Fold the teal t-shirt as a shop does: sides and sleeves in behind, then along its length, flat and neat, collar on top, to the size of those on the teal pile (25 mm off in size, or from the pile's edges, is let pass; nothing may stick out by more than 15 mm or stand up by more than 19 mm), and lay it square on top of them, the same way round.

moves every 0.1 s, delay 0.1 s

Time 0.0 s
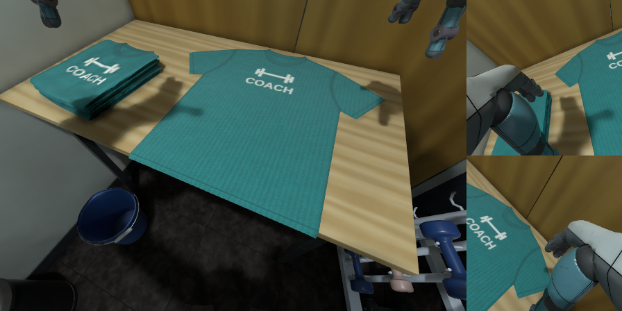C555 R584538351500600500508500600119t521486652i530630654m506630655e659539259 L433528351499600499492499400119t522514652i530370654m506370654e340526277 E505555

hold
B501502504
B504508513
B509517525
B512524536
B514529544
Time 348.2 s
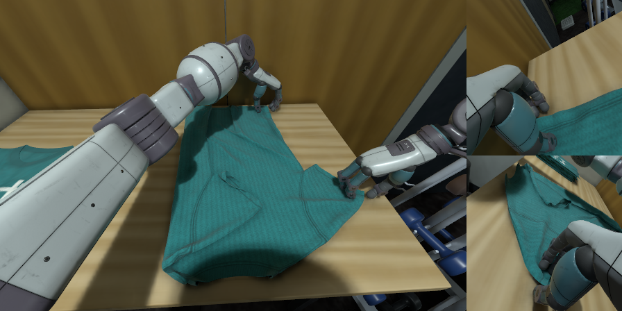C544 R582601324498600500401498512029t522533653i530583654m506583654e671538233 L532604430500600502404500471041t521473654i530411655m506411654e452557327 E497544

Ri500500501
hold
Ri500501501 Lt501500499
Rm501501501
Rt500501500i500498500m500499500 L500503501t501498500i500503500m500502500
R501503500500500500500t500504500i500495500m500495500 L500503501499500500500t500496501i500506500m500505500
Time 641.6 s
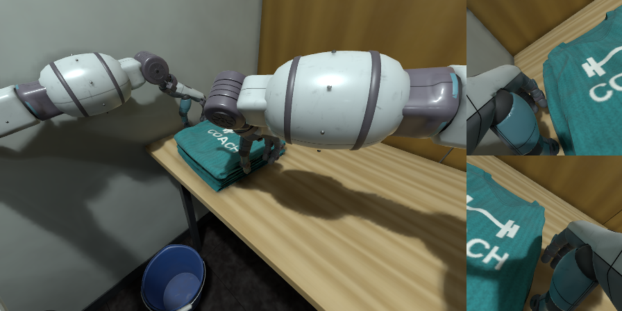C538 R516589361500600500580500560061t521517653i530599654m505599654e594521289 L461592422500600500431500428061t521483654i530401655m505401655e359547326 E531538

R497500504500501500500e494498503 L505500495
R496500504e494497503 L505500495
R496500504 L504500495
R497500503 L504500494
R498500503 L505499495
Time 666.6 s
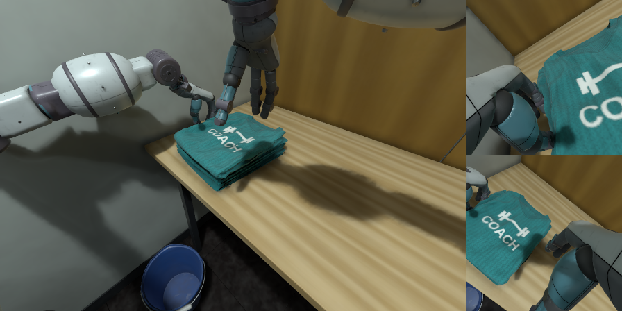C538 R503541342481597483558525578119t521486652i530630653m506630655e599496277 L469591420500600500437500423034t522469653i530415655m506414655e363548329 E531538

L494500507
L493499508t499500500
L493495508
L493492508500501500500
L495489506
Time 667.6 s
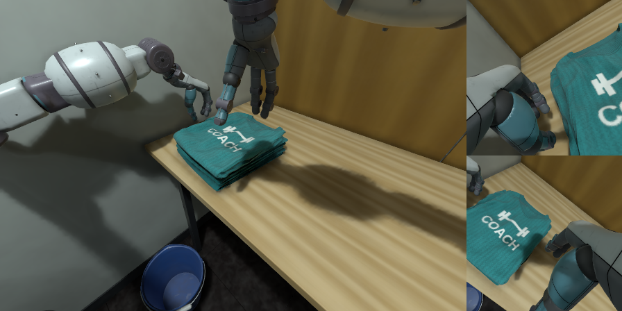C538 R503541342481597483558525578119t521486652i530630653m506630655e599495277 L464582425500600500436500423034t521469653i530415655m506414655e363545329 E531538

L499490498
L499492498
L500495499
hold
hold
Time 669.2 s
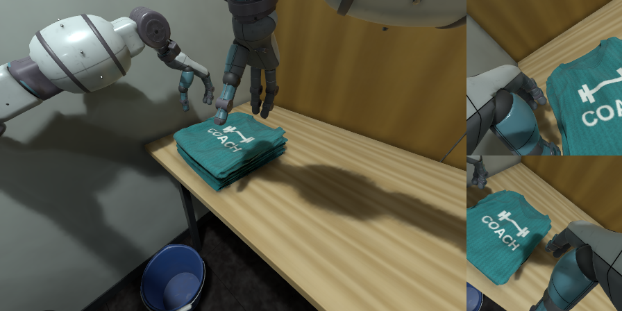C538 R503541342481597483558525578119t521486652i530630653m506630655e599496277 L465565413494600495433493426085t521494654i530389655m506389655e364541330 E531538

L497482483496504503500t501511500i500490500m500489500
L496481483496504503500t500511499m500489500
L496481483496504503500t500510498i500493499m500489500
L495482483496504503500i500493499
L495483483496504503500
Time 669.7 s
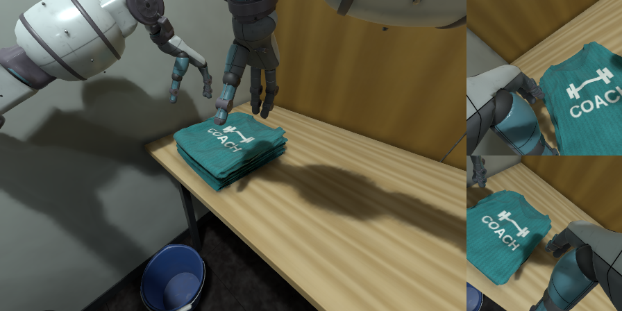C538 R503541342481597483558525578119t521486652i530630653m506630655e599496277 L463555403489599489429485431119t521512652i530374655m506371655e364539331 E531538

L495484483497503503500e500493500
L495484484497503503500e500493500
L494485485497503503500e500495500
L495488487497503502500
L496490489497503502500
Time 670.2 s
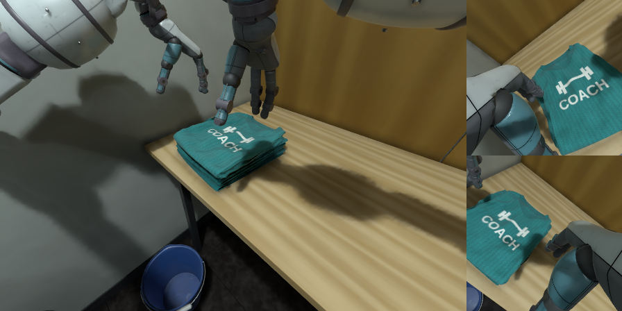C538 R503541342481597483558525578119t521486652i530630653m506630655e599496277 L460547395483597485426478437119t521514652i530372654m506369655e364537331 E531538

L496491491
L497492493498501501500
L498496496
hold
hold
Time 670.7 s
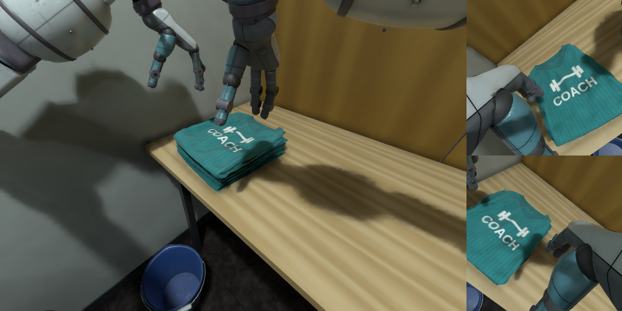C538 R503541342481597483558525578119t521486652i530630653m506630655e599496277 L458543391481597483425474440119t521514652i530372654m506369655e364536331 E531538

L500500500
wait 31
L501502501500501500500t500492502i500503501m500503500
L502505503501502499500t500488502i500506501m500506500
L503507505501502499500t500486501i500509500m500509499
L504508505501503498500t500488500i500510500m500510500
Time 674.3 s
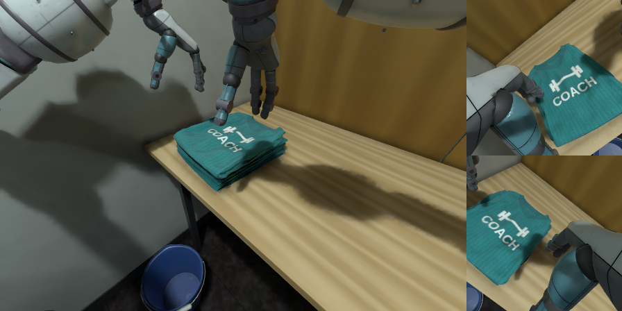C538 R503541342481597483558525578119t521486652i530630653m506630655e599496277 L459545391481597484423475441108t522504654i530377655m506374655e364536331 E531538

L505509506501503498500t500490500i500509500m500510500
L504510506501503498500t500490500i500509500m500511500
L505511507502504497500t500490500i500510500m500511500
L505513507502504497500t500489500i500510500m500511500
L505514507502504497500t500490500i500510500m500510500
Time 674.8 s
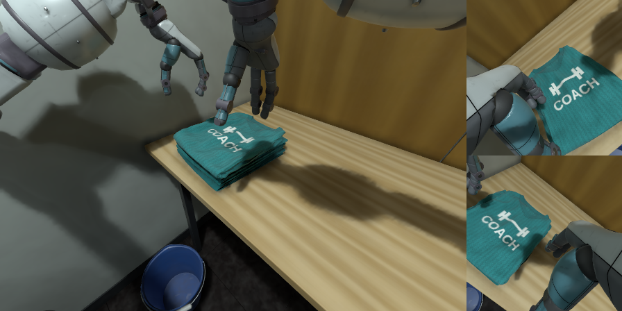C538 R503541342481597483558525578119t521486652i530630653m506630655e599496277 L462550395484598487419480445074t522487653i530393655m506391654e364538330 E531538

L505514508502504497500t500491500i500510500m500510500
L505515508502505497500t500492500i500510500m500511500
L505516508502505497500t500492500i500510500m500511500
L505516507502505497500t500491500i500511500m500511500
L505517507501505496500t500491500i500507500m500511500
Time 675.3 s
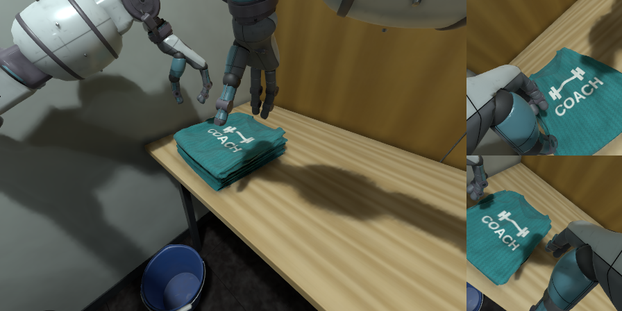C538 R503541342481597483558525578119t521486652i530630653m506630655e599496277 L465558399489599491413486452044t521473653i530410655m506409655e363541330 E531538

L504517507502505496500t500497500i500507500m500505500
L504517507502505497500t500497500m500504500e497502497
L504517506502505497500t500497499i500505499m500501500e498501498
L504518506502505497500t500499500i500501500m500501500e498502498
L503518506502505497500t500499500m500501500
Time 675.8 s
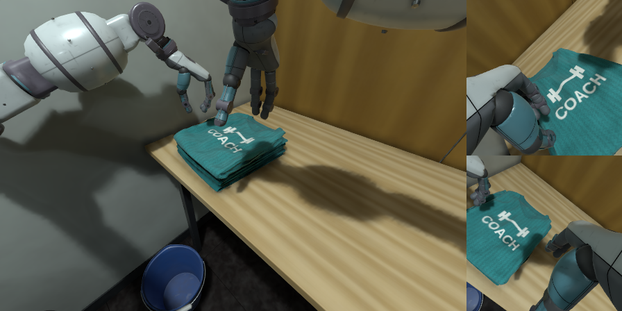C538 R503541342481597483558525578119t521486652i530630653m506630655e600496277 L467568403494600495408493461027t522466653i530419655m506417655e362543329 E531538

L503517507502505497500i500499500
L503517505502505497500
L503516504502504497500
L501516502502503498500
L500515501501502499500
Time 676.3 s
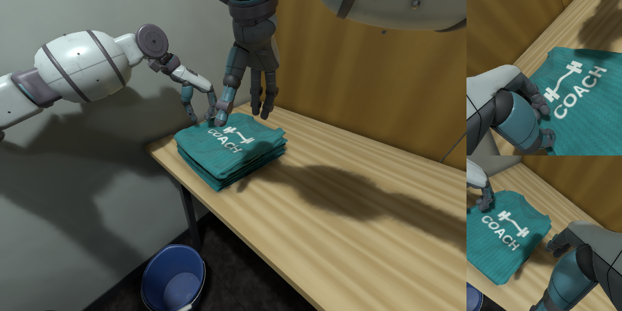C538 R503542342481597483558525578119t521486652i530630653m506630655e600496277 L469578406499600499405499469027t522466653i530419655m506418655e361545328 E531538

L500515500
L500514500
L501512500
L501510500
L500509500
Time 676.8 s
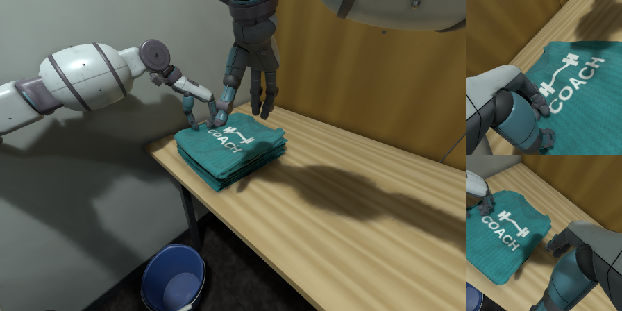C538 R503542342481597483558525578119t521486652i530630653m506630655e600496277 L469585406499600500405499470027t522466653i530419655m506418655e361547327 E531538

L500508500
hold
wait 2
Lt500501500m500499500
hold
hold
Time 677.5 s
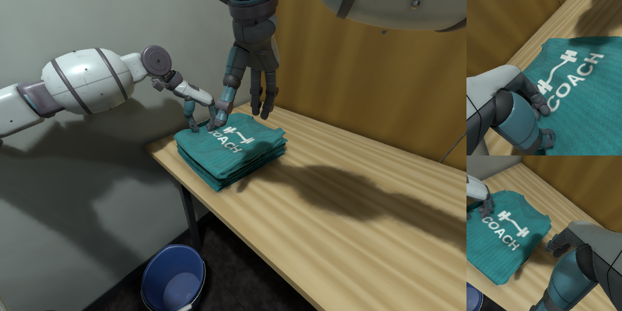C538 R503542342481597483558525578119t521486652i530630653m506630655e600496277 L469588406499600500405499470027t521466653i530419655m506418654e361547327 E531538

hold
hold
Lt499500500
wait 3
L500497500
L500493500500500499500
L500490500
L500487500t501500500
L500485500
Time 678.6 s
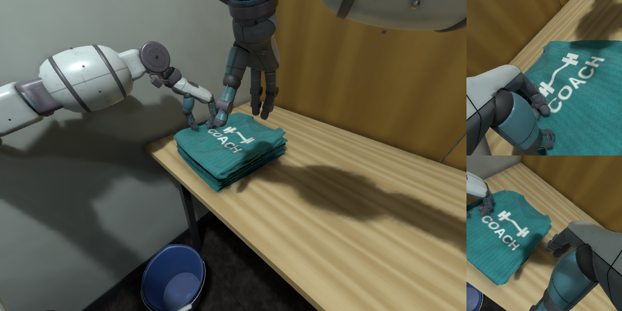C538 R503542342481597483558525578119t521486652i530630653m506630655e600496277 L469584406500600500405500470027t521466653i530419655m506418654e361547327 E531538

L500484500
L499483499500498501500
L499483498499495501500
L499489498499496501500
hold
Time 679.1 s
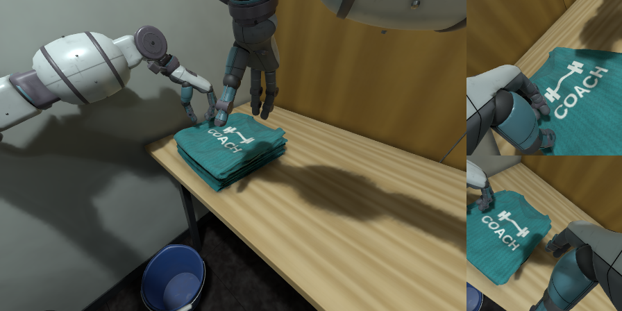C538 R503541342481597483558525578119t521486652i530630653m506630655e600496277 L469575406499600499406499466027t522466653i530419655m506418654e361545328 E531538

hold
hold
L499492498499497502500t500503500i500496500m500497500
L497483494497494503500t500507500i500493500m500493500e500493501
L496479492497493503500t500510500i500490500m500491500
L495479492498493504500t500511500i500489500m500490500
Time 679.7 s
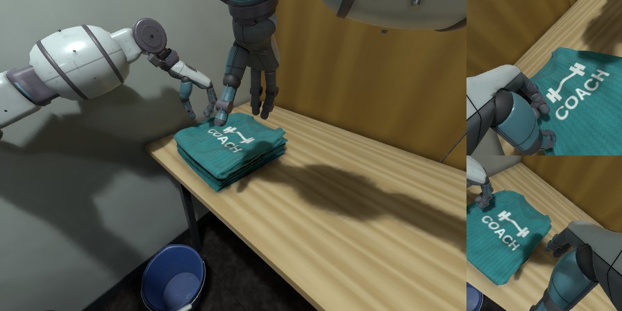C538 R503541342481597483558525578119t521486652i530630653m506630655e599496277 L468570404496600496408495460037t522471653i530413655m506413654e361542328 E531538

L495480492498494504500t500511500i500489500m500489500
L495481492497495504500t500511500i500489500m500489500
L495480492497495504500t500511500i500490500m500489500
L495481492498495504500t500511500i500490500m500490500
L494481492498496504500t500511500i500490500m500489500
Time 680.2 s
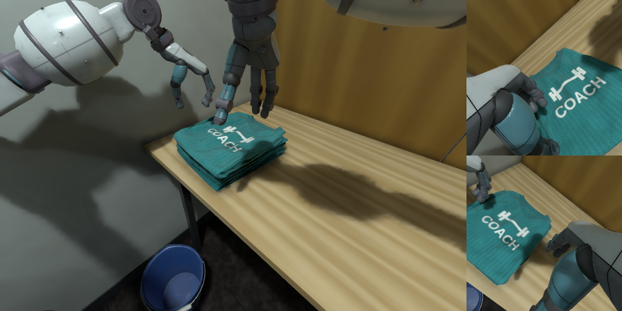C538 R503541342481597483558525578119t521486652i530630653m506630655e599495277 L465559399490599491414487451072t521488653i530396655m506395655e362540329 E531538

L494482492498496504500t500511500i500489500m500489500
L494483492498495504500t500511500i500489500m500489500
L494484492498495504500t500511500i500489500m500490500
L494485492498496503500t500510499i500491500m500490500
L495486492498497503500t500509498i500494499m500490499
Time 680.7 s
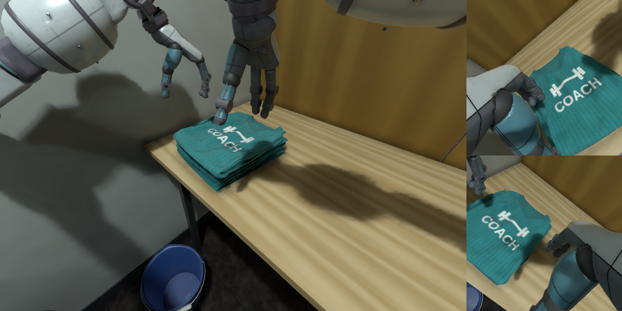C538 R503541342481597483558525578119t521486652i530630653m506630655e599496277 L461549395484598487420480444109t521507654i530377655m506378655e364538330 E531538

L495489493498497503500i500495499m500493500
L496490494498497502500
L496491495499498502500e499494499
L497493496499498502500
L498496497
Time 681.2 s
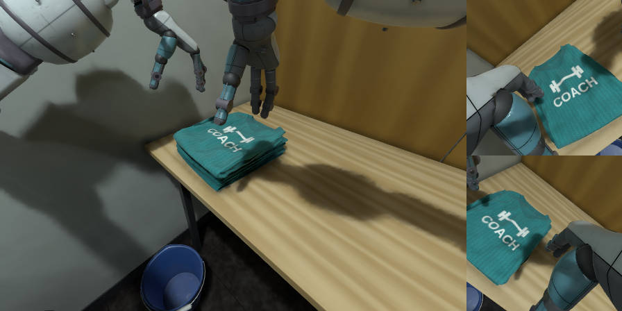C538 R503541342481597483558525578119t521486652i530630653m506630655e599496277 L459544391481597483424475440119t521514652i530372654m505369655e364536331 E531538

hold
hold
hold
hold
hold
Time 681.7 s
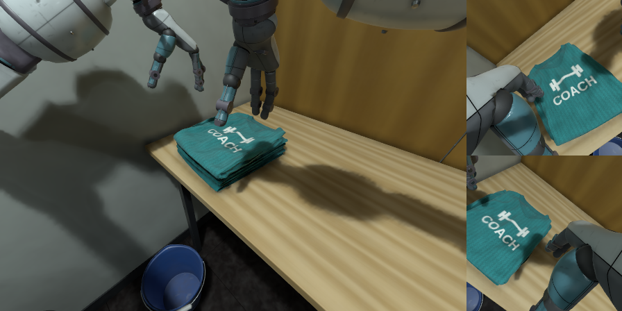C538 R503541342481597483558525578119t521486652i530630653m506630655e600496277 L458544391481597483424474440119t521514652i530372654m505369655e364536331 E531538

hold
hold
hold
hold
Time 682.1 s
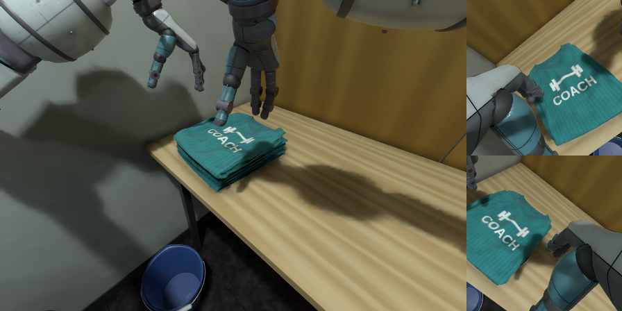C538 R503541342481597483558525578119t521486652i530630653m506630655e600496277 L458543391481597483424474440119t521514652i530372654m505369655e364536331 E531538

hold
hold
hold
hold
hold
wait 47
done
